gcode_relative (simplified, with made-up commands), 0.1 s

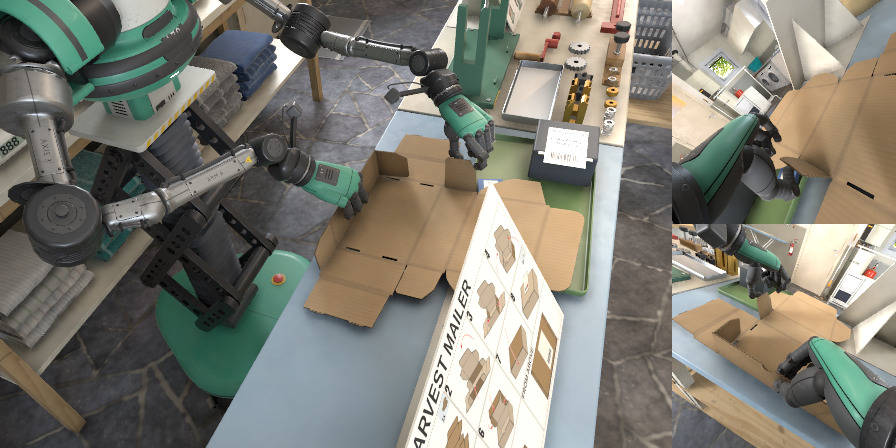R 455 -39 55, 3 35 -94, 99 12 8, 0, tips 17 38 123, 22 50 125, 5 49 123, -12 46 120, -28 50 109. L 654 98 73, 28 -16 -95, -72 62 -32, 25, tips 17 -19 106, 16 -75 107, 6 -44 74, -10 -40 66, -21 -39 60. Base. Camera 778 -721 784, -32 61 -73, 92 39 -9

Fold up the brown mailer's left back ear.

T2 G91 G1 X0.7 Y-9.2 Z-2.2 A1.1 B0.8 C1.6 S25.4
